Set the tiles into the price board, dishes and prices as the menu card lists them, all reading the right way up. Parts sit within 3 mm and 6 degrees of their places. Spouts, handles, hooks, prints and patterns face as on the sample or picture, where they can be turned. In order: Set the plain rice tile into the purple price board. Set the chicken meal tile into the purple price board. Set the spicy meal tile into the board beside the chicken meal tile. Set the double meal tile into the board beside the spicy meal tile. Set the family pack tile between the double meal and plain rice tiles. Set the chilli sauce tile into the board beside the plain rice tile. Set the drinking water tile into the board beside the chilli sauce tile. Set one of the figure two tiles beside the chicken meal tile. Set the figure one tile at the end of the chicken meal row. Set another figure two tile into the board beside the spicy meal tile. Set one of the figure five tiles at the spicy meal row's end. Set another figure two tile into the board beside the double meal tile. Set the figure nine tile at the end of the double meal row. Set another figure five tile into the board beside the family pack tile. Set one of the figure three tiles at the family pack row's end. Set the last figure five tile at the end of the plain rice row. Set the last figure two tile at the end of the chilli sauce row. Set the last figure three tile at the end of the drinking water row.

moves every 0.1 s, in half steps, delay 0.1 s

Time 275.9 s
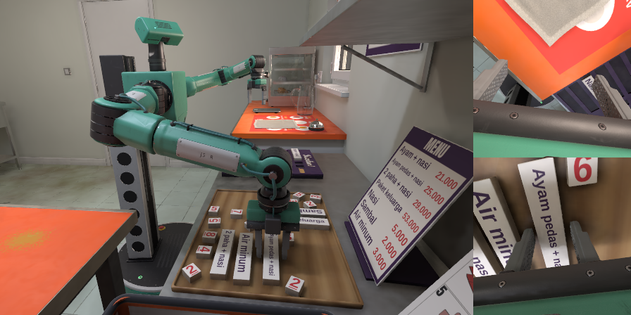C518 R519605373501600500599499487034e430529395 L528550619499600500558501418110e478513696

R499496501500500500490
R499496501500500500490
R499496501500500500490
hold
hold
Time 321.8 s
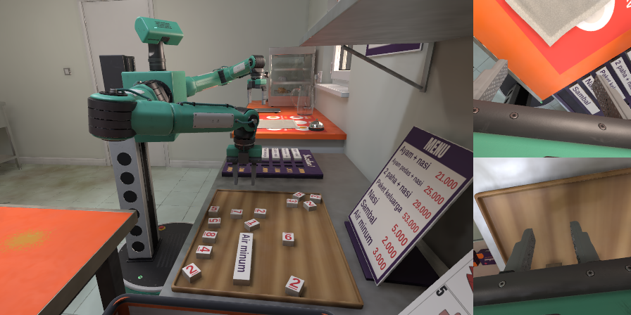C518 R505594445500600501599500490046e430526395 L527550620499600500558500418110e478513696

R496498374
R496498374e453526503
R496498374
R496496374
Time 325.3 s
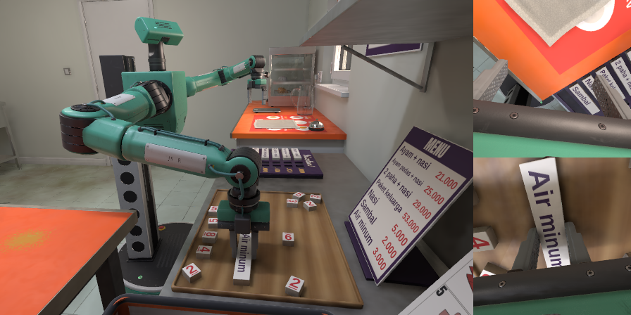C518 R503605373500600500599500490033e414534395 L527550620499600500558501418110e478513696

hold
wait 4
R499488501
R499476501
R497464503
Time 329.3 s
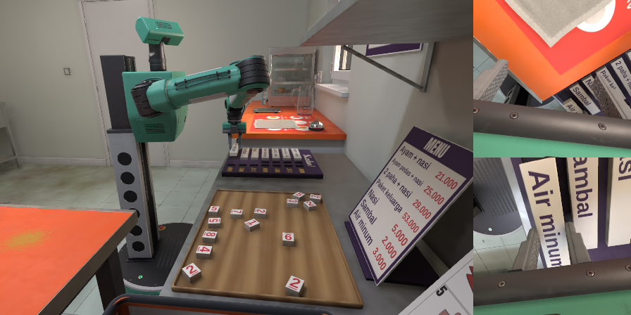C518 R497595557500600499599500490033e514508473 L528550620499600500558500418110e478513696

R498506513
hold
hold
hold
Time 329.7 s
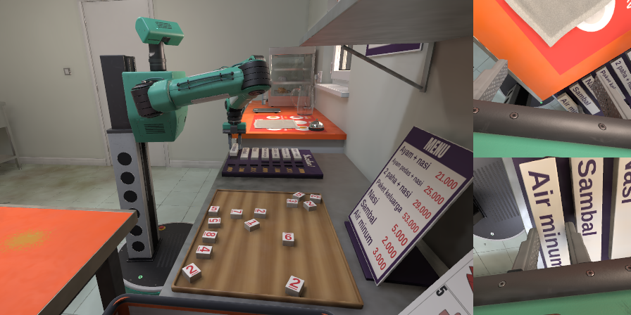C518 R497596560500600500599500490033e514509475 L527550620499600500558500418110e478513696

hold
hold
R499500496
R497500494
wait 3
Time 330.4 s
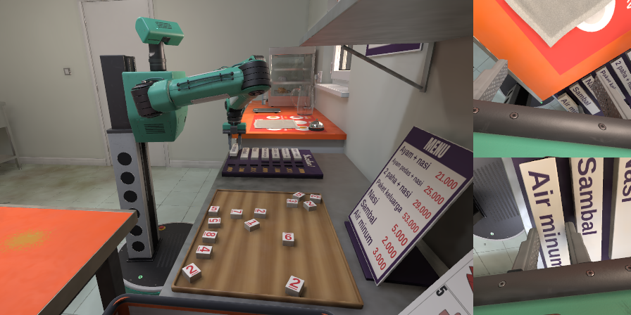C518 R496597559500600500599500490033e514509474 L527550620499600500558500418110e478513696

R499508499
R499518499
R499520499
R499516499
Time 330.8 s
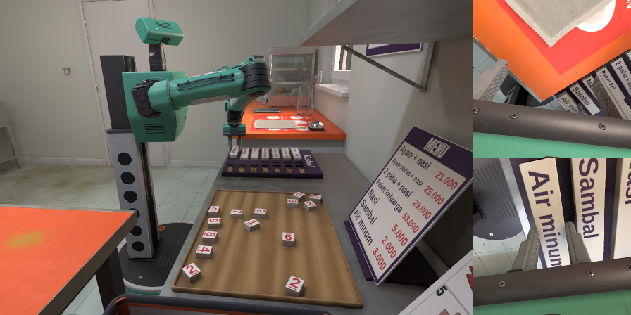C518 R497600559500600500599500490033e515511475 L528550620499600500558500418110e478513696

R497514500
R497510500
hold
R497500497
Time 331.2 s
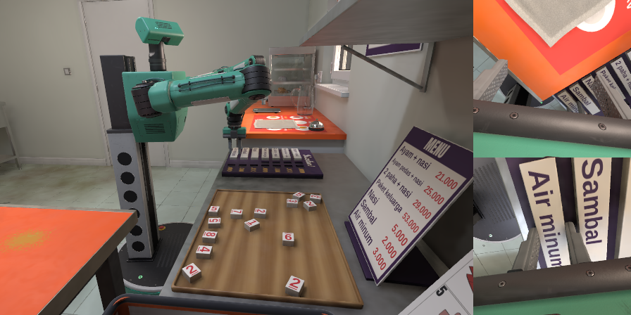C518 R496602560500600500599500490033e515513476 L527550620499600500558500418110e478513696

hold
hold
R499500499500500500510
R499500499500500500507
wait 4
R497492497
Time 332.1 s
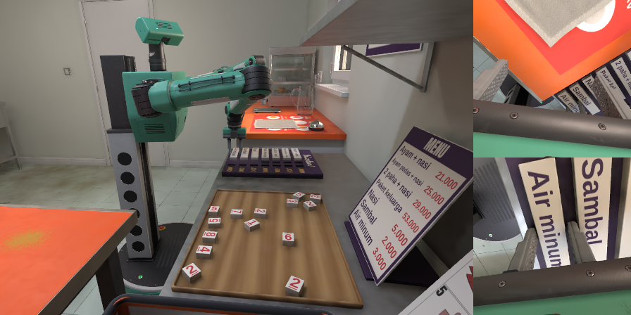C518 R497602560500600500599500490040e515513476 L527550620499600500558500418110e478513696

R497484497
R500476497
R502470496
R506470483
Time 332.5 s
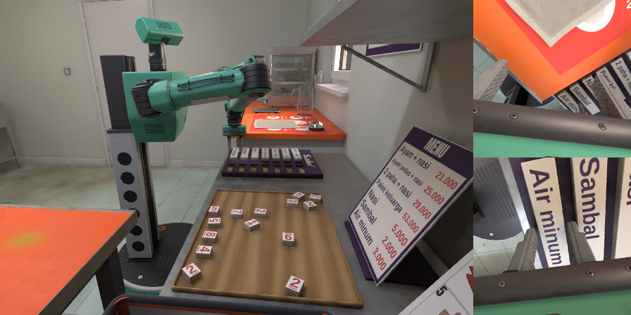C518 R497598559500600500599500490040e514510474 L527550620499600500558500418110e478513696

R512472464500498500500
R526482437500494500500e478484430
R536490413500494500500
R544496398500492500500
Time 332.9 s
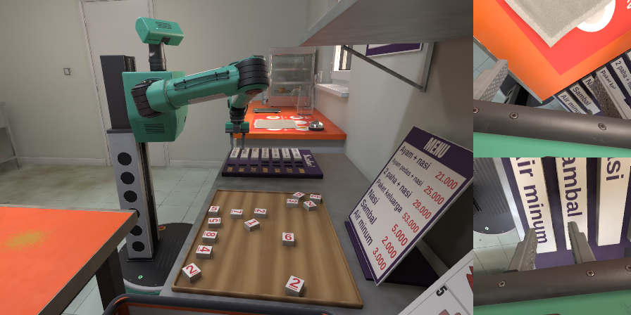C518 R502594547500600500600500493040e509507460 L527550620499600500558500418110e478513696

R550498390500490500500
R550500387500490500500e442504392
R548498385500492500500e438504402
R548498385499492499500e435508408
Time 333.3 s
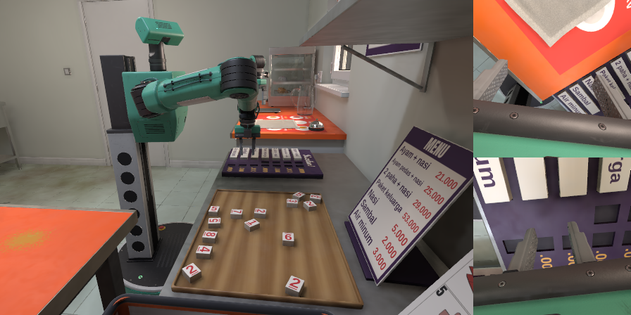C518 R513594523499600500600501500040e497509436 L528550620499600500558500418110e478513696

R551500385499490499500e436512420
R550500387499490499500e437512430
R550498387500490500500e437514436
R550498387500490500500e443514449
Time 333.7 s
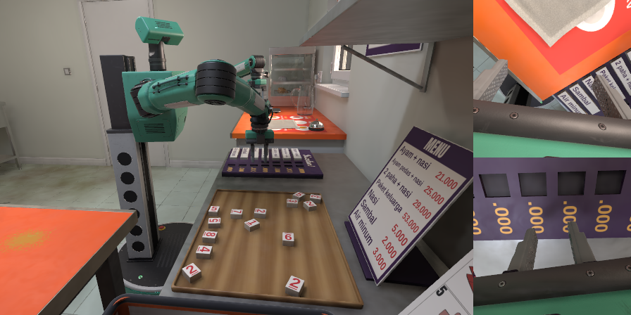C518 R525594498500600501600500507040e482511420 L528550620499600500558500418110e478513696

R550500387499490499500e449512458
R551498388499490499500e456514465
R551498388499490499500e464514474
R551498388499490499500e469510479
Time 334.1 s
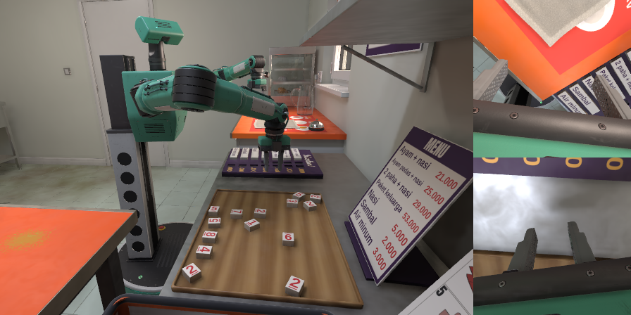C518 R536594473500600501599500515040e471514411 L527550620499600500558500418110e478513696

R550498387499490499500e478512485
R548498388499490499500e485510490
R550502390500492500500e492508494
R547504395500492500500e504506502
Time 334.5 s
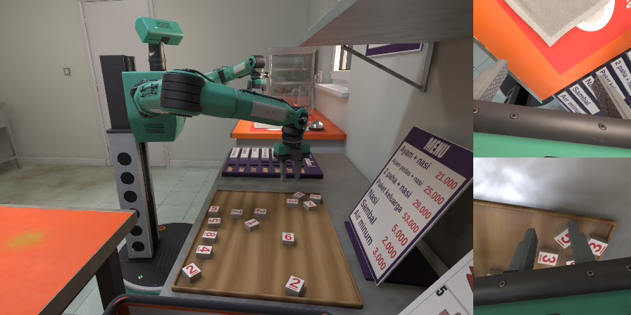C518 R547594449500600501598500521040e466516408 L527549620499600500558500418110e478513696

R542506402499490499500
R533506425499492499500
R523506448499496499500
R513504473
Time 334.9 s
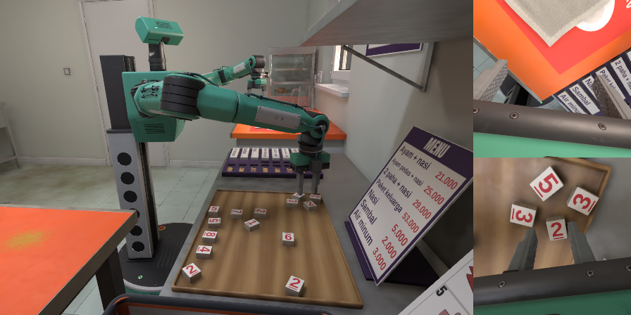C518 R555596432500600501596500527040e467518408 L528550620499600500558501418110e478513696

R505502490
hold
hold
hold
hold
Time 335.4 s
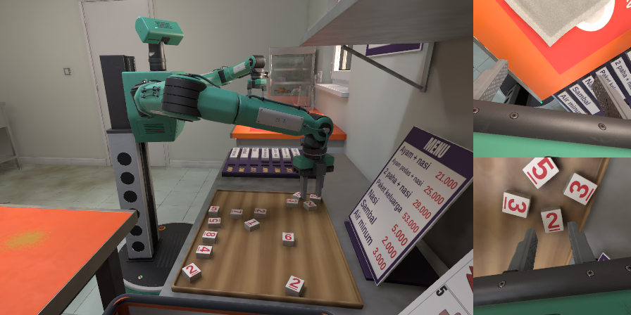C518 R556597430501600501596499527040e467519408 L527550620499600500558501418110e478513696

hold
R498496504
hold
hold
hold
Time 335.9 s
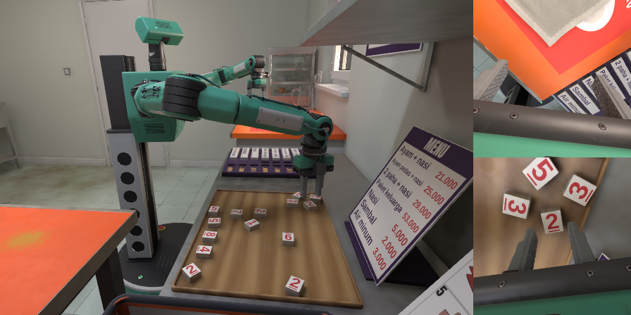C518 R556596431501600501596499527040e468518408 L527550620499600500558501418110e478513696

R499510501
R500522503
R499528501
R499526501
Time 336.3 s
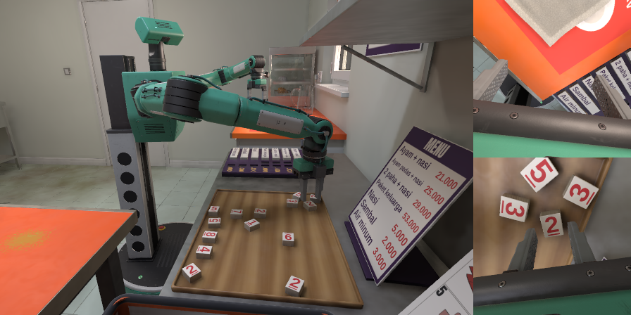C518 R556600431500600501596499527040e468519409 L527550620499600500558501418110e478513696

R499520501
R499514501
R499508501499500499500
R499502501
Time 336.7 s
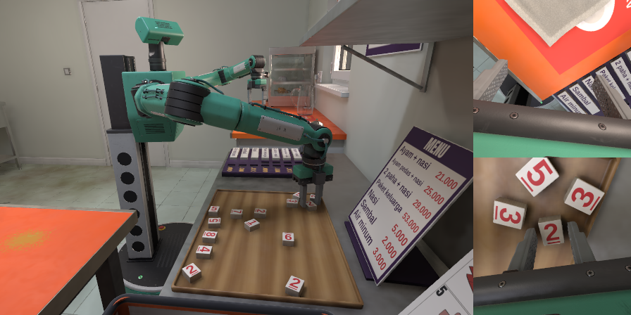C518 R556605431501600500596499527040e469521409 L528550620499600500558501418110e478513696

hold
hold
R499498501500500500460
hold
hold
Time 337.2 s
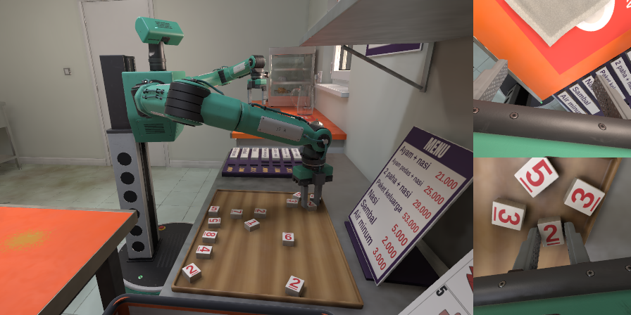C518 R556605431501600500596499527027e469521409 L527550620499600500558501418110e478513696

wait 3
R497488500
R497478500e503486503
R497464503
R498456507
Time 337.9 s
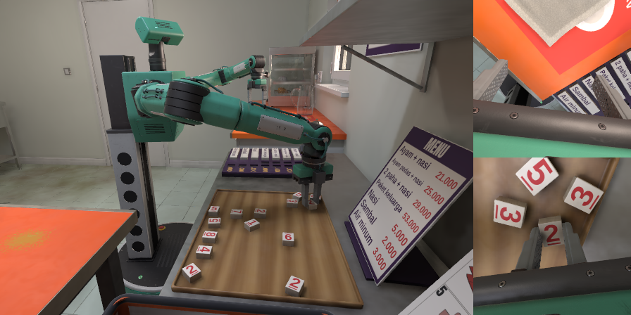C518 R556602431501600500596499527027e469519409 L528549620499600500558501418110e478513696

R501456518500504500500
R502462534500512500500
R508472561500528500500
R509486585500546500500
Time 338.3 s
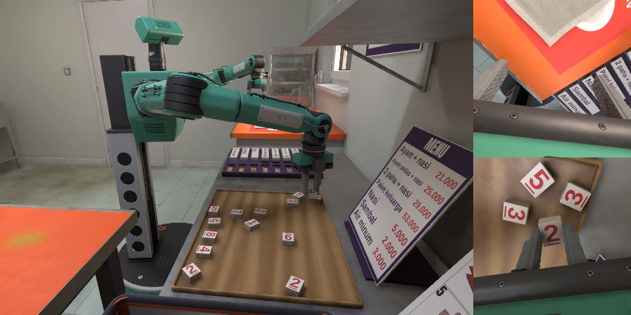C518 R557594436501600500598499520027e470517410 L527550620499600500558501418110e478513696

R511494602500560500500e551484537
R512498612500566500500e554480543
R512496615500570500500e561484550
R512498615500572500500e562490554
